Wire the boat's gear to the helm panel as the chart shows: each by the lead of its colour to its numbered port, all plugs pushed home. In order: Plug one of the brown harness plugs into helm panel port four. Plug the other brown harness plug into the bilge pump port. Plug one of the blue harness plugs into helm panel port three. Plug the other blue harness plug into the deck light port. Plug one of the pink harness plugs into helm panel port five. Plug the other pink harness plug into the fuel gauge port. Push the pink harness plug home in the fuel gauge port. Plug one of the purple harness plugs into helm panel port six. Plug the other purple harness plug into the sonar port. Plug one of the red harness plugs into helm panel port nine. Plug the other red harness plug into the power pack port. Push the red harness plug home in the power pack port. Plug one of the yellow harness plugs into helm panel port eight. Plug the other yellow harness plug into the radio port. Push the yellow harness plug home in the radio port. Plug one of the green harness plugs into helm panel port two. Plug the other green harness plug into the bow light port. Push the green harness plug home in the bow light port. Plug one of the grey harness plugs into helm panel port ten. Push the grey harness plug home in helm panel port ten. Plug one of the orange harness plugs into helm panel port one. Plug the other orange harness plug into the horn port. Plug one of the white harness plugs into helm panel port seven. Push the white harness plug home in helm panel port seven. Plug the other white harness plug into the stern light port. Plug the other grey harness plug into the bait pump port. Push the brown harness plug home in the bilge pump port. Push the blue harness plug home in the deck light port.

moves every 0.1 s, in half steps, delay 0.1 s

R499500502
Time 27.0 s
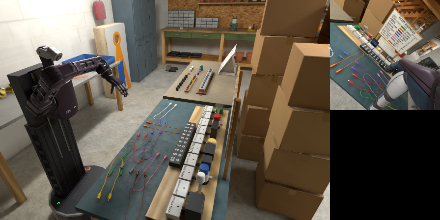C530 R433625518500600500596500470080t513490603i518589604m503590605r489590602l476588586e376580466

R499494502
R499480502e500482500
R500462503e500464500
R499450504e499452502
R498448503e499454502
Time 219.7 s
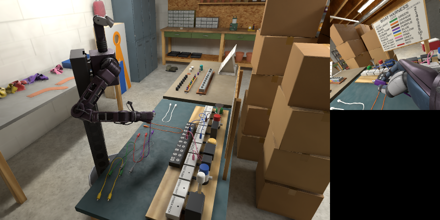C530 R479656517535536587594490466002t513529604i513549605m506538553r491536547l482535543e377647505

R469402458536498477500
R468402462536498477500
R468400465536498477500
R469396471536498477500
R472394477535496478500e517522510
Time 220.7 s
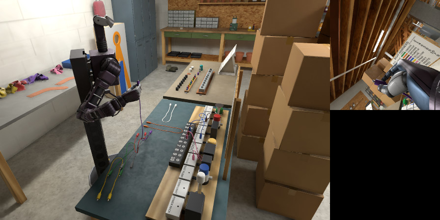C530 R463601503532471590589476461002t513529604i513549605m506538553r491536547l482535543e385656509

R481416499518496488500e540514485
R488428499511498491500e530498475
R496434502e525488469
R500440503501500498500e524484466
R502444504
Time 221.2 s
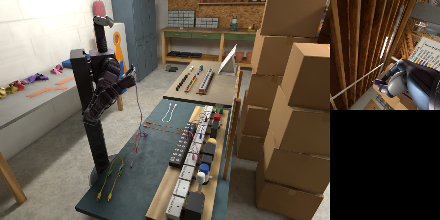C530 R459581502528460587588474460002t513529604i513549605m506538553r491536547l482535543e392655502

R502448504
R502450504
R500454503t503510497i502490497
R502458504t502506498i501494498
R502464504r500500501
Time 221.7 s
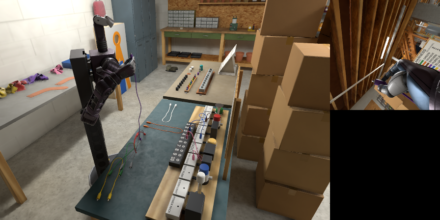C530 R459569502527460587588474460002t514528604i513550605m506538553r491536547l482535543e393647494

R502470504m500500501e510484480
R502482504l500500501e511494488
R502492504
hold
hold
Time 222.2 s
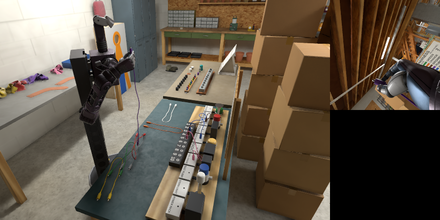C530 R460564502527459587588474460003t514528604i513550605m506538554r491536548l482535544e395645491

hold
hold
hold
R502500504
hold
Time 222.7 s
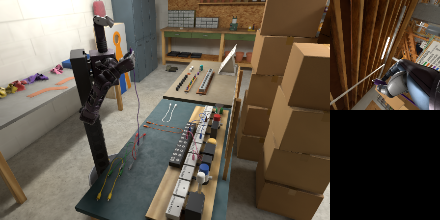C530 R460564502527459587588474460003t514528604i513550605m506538554r491536548l481535544e395645491

hold
R502500504
hold
R502502504497502498500
R505508503492508497500
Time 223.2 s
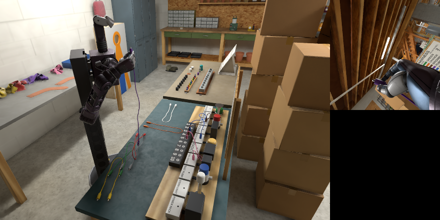C530 R460564502528460587588473460003t514528604i513550605m506538554r491536548l481535544e395645491

R508516503485514494500t499507498
R509526504479518492500
R510536503474520491500
R513542502471522492500
R516542502469522492500
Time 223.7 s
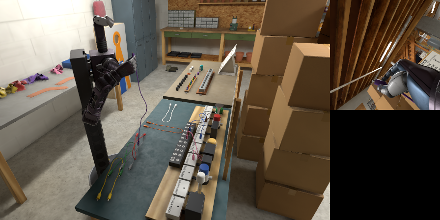C530 R462572502539474588579460453003t513528604i513550605m506538554r491536548l481535544e397650495

R520544502467522494500
R520546502467522494500
R522546503465520494500
R523544502465520494500
R524544500463518496500
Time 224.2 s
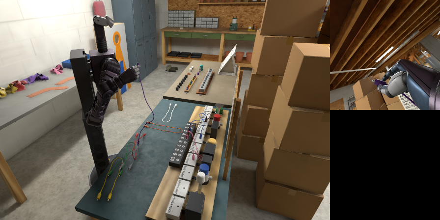C530 R468584501555497584567441454003t513528604i513550605m506538554r491536548l481535544e400656500

R525544503463518496500
R527542504463516496500
R528542503462514498500
R529542501462512498500
R529542504462512498500e505504503
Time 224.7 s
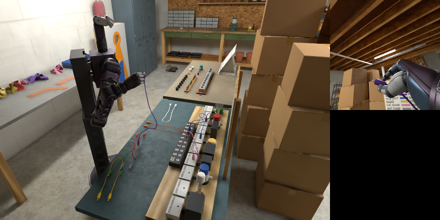C530 R475597501566522572559425469003t513528604i513550605m506538554r491536548l481535544e404659502

R529542504462510498500e505502503
R528542503461510499500
R529542504461508499500
R530544502461506499500
R530542502461506499500
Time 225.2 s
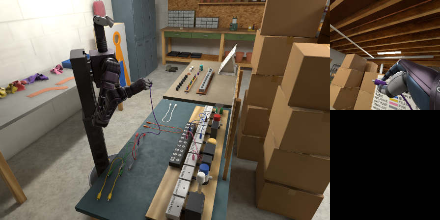C530 R482608500571541557556418489003t513528604i513550605m506538554r491536548l481535544e406660503

R529542504460504498500
R529544504460502498500
R532546503461500499500
R532546503461500499500
R531546505458500500500t501508498i501491497
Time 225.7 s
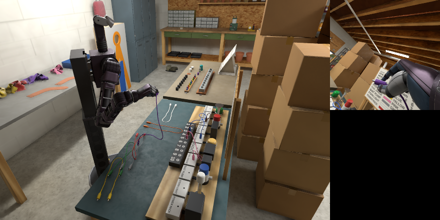C530 R490620500573557538555418517003t513528604i513550605m506538554r491536548l481535544e409661504

R529546504458498500500t502510497i502490496m500500499
R530546502460496498500t501508497i501492497r500500499l500500499e506496492
R533546502462494498500t501510497i501491497e496488485
R533548502461492499500t500507498i501494498e494484481
R530548502461492499500t500509498i501492498e502490487
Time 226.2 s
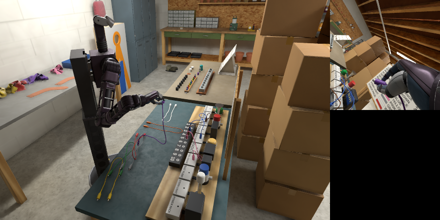C530 R498633499572566520553429547003t514528604i513550605m506538553r492536547l481535543e409659502

R532550503461492499500t500510497i501490497
R534550504462490498500t501512496i502489496
R535552503462488498500t501510497i502490497
R533554502462488498500t501511496i502489496
R534554500462488498500t500513495i502487495
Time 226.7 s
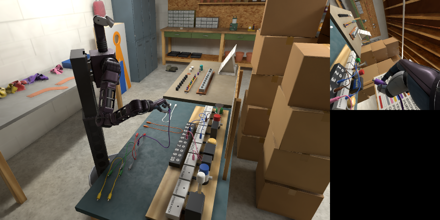C530 R507647498572569503546449572002t514528604i514550605m506538553r492536547l481535543e413659500

R536556501462486498500t500515495i502485494
R538558502464484499500t501515495
R539560501465484497500
R539564501465484497500
R537566499465482497500
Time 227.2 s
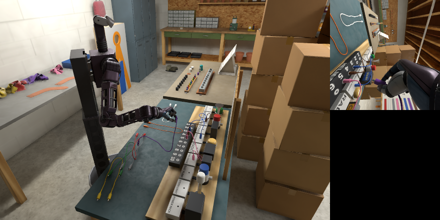C530 R517662497574566492534474590002t514528604i513549605m506538553r492536547l481535543e419658499

R537570499465480497500
R537574499465480497500
R536576501471484496500
R532572500480488498500
R527562500488492499500
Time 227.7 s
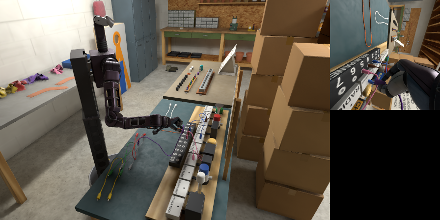C530 R526681497578562487519498598002t514528604i513549605m506538553r492536547l481535543e427658500

R520548500
R512532501
R506516502t500513496i502487495
Rt499508498i501492498
R500500503t499506498i501494498
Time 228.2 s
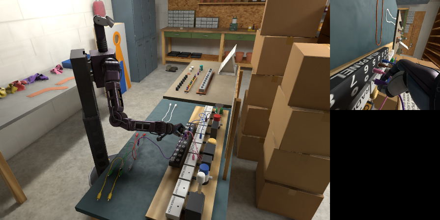C530 R530689496578561487517500599002t514528604i513550605m506538553r492536547l481535543e432659501

hold
Rt500506498m500500501r500500501l501500501
hold
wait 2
R499498502
R497498500
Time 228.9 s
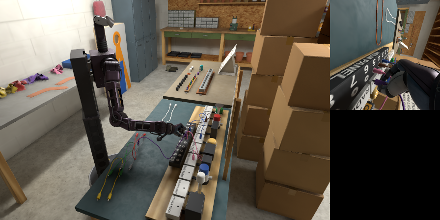C530 R530689496578561487517500599003t513528604i513550605m506538554r492536548l482535544e431659502

hold
hold
hold
hold
hold
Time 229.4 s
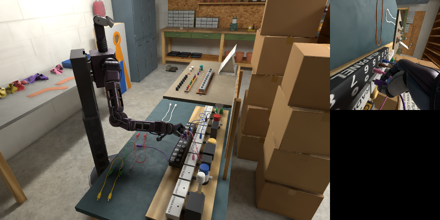C530 R529689496578561487517500599003t513528604i513550605m506538554r492536548l482535544e431659501

hold
hold
hold
hold
R498504503498500503500
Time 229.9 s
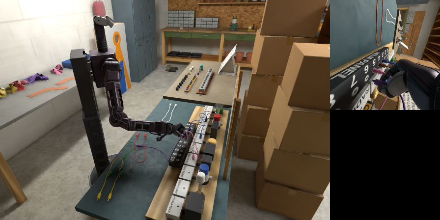C530 R529689496578561487517500599003t513528604i513550605m506538554r492536548l482535544e431659501

R496510502495500507500
R496514502495500507500
R499514502497500505500
R500512503
R499510502
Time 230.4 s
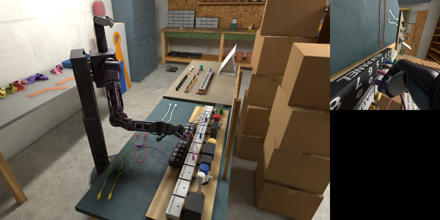C530 R529692496575564485517503599003t513528604i513550605m506538554r492536548l482535544e432659501

R499508502
R499508502
hold
hold
Rt501508497i501492497
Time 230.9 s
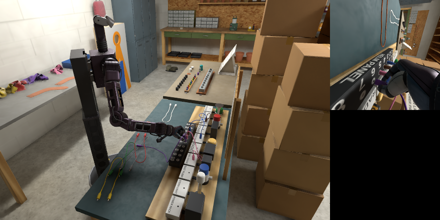C530 R529693496575564485517503599003t513528604i513550605m506538554r492536548l482535544e432659502

Rt502510497i502490497r500500499
Rt502514495i502486495
R502506501t503521492i504479491
R500512500t503526488i505474487m500500499
R500516500l500500499
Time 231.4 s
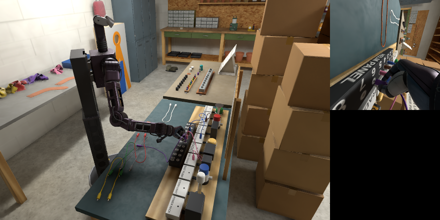C530 R529694496575564485517503599001t513529604i513549605m506538554r492536547l482535544e432659502

R501518498
R502518497r500501499
R501520496t505524489
R501518496
R500516497
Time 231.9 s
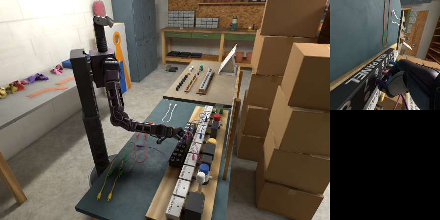C530 R529696496576564485517503599001t513530603i513550605m506538553r492536547l482535543e433660503

hold
hold
R502506501t504518493i504479491
R500498503t501506498i501493498
R500498503t500499500i500501500
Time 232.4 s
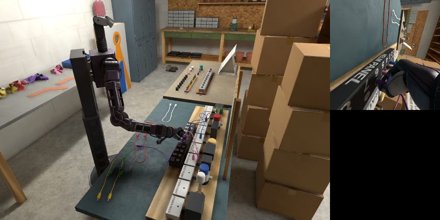C530 R529696496575564485517503599001t513530604i513550605m506538553r492536547l482535543e433660502

R500498503499500502500t500497500i500503500
Rt500495500i500504500
Rt500491500i500508499m500499504r500499504l500500502
Ri500506500r500499503l500499502
Rt500495501m500499506r500498506l501498505
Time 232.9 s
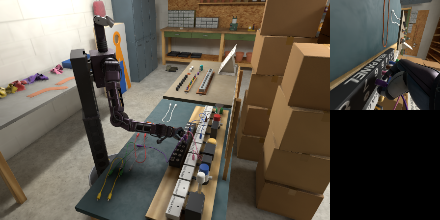C530 R529696496575564485517503598013t513521604i513559605m506537556r492535549l482534544e432659502

R499498502t500497501i500502500m499500505r500500503l500499503
R487486505m499500505r500501503
R471472506r500500502l500500501
R457458509l500500501
R450452511
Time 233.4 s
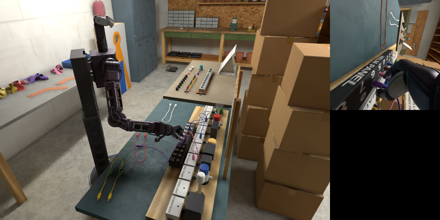C530 R524691497575565485517503598017t512518605i513561605m505536562r492535554l482533548e426659501

R444450517r500499501l500500501
R442450520r500499501l501500502
R438448522
R441450521r500500501
R461466517
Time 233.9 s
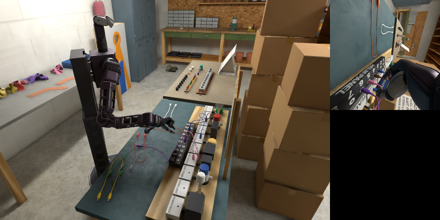C530 R509678501575564484517504598017t512518605i513561605m505536562r492534555l482533550e411658499

R487488508
hold
hold
hold
hold
